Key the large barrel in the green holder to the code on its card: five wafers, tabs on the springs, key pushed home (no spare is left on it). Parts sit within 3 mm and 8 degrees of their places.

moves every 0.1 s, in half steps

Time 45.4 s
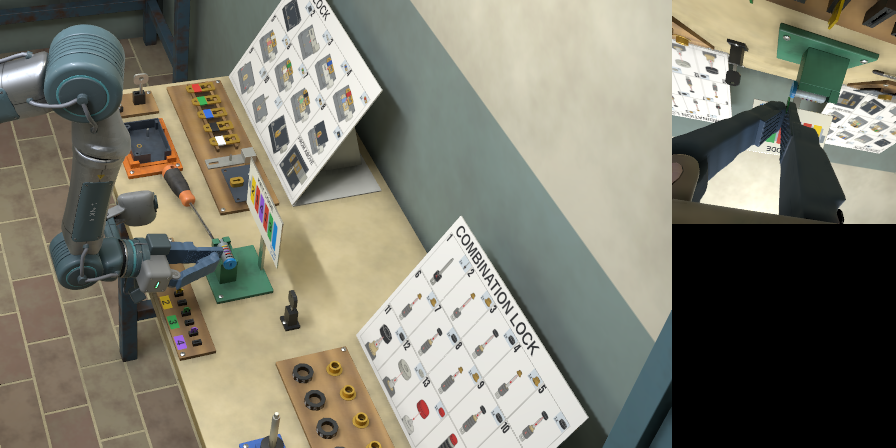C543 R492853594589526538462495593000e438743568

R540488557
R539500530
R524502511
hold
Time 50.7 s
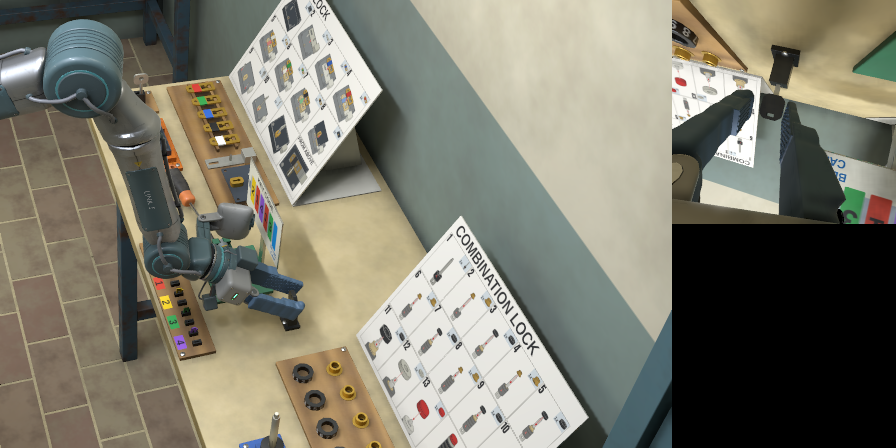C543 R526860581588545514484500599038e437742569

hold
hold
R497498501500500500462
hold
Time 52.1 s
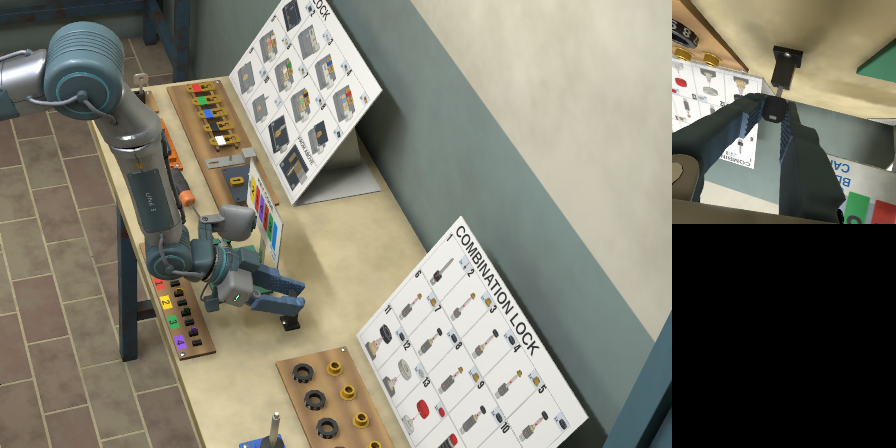C543 R526861580588545514484500599025e437742569

R497478503
R497470503
R499466502
R499464502
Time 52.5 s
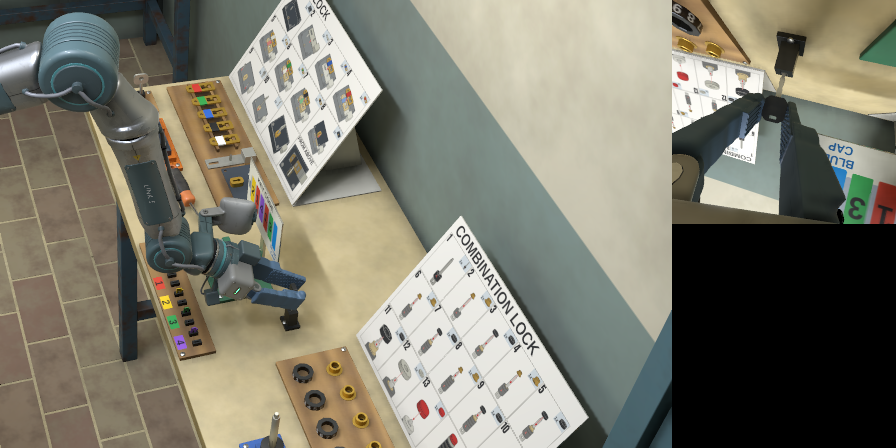C543 R526856580588545514484500599025e435738568

R497464501
R497466501
R497470501504500500500
R487480499523500508500
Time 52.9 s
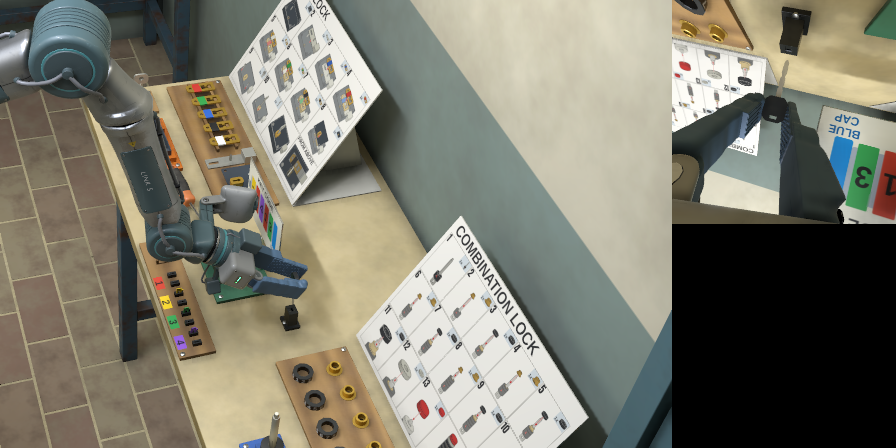C543 R526849581588545515484498599025e433732568

R477490497543500517500
R469498495556498523500
R465506495561498525500
R463510495564498524500
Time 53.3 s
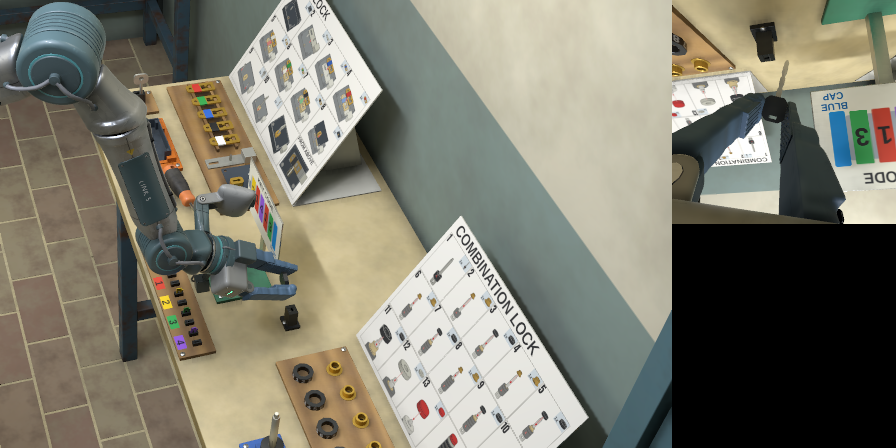C543 R521849580581549533487460591025e432730559

R463512495564498524500
R465512495563498526500
R464510497564498524500
R464508497564498524500
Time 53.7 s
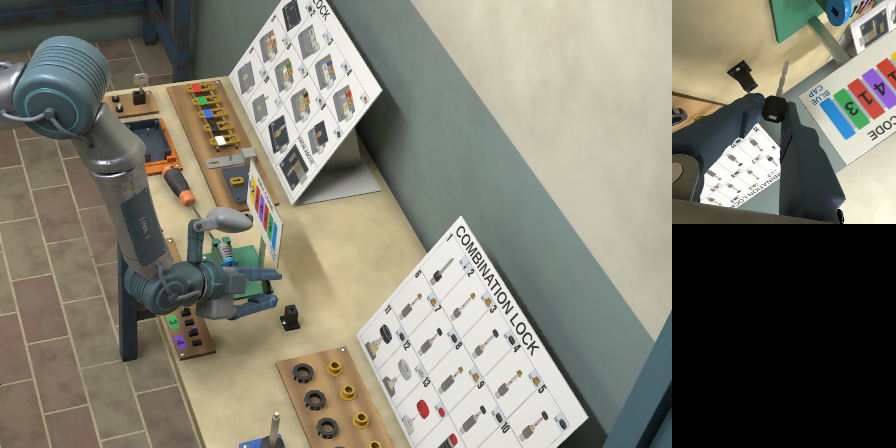C543 R513852578572542555498422562025e434736547

R466510498564498524500
R470514504564498524500
R474518510560500522500
R478522514545500518500
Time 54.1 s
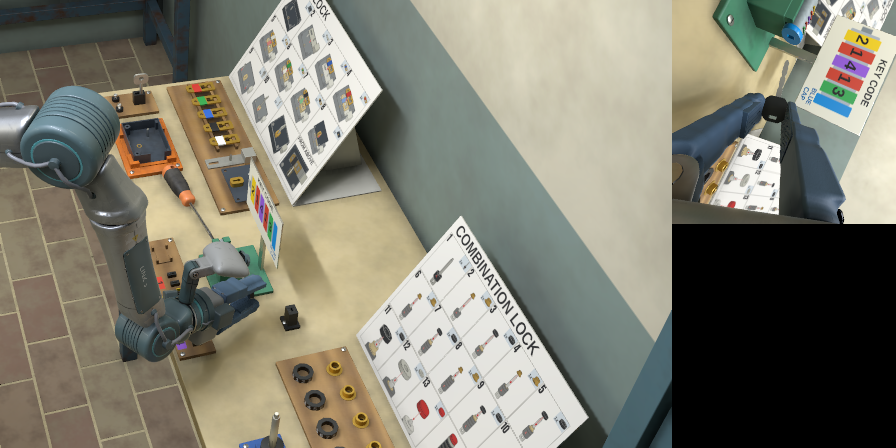C543 R507855579565525572514403521025e438749538

R482524516528500510500
R488516512514500504500
hold
R497498501
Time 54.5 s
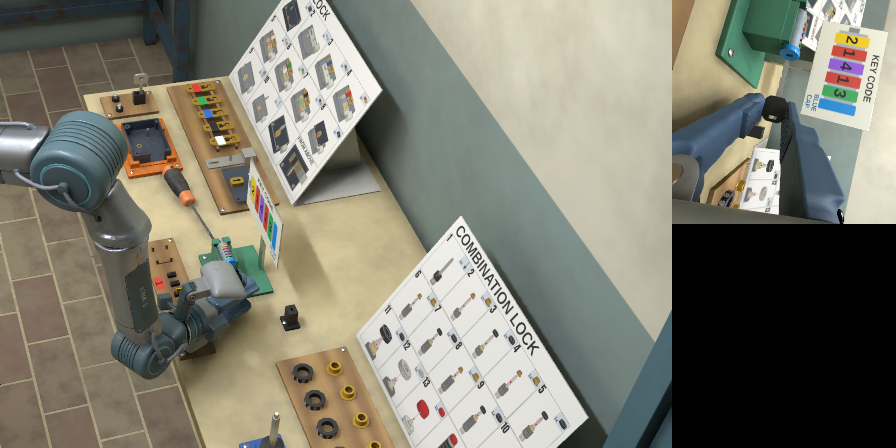C543 R505859581564518575519402507025e440756538

hold
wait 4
R497496503
R493496506503500499500
R492498508
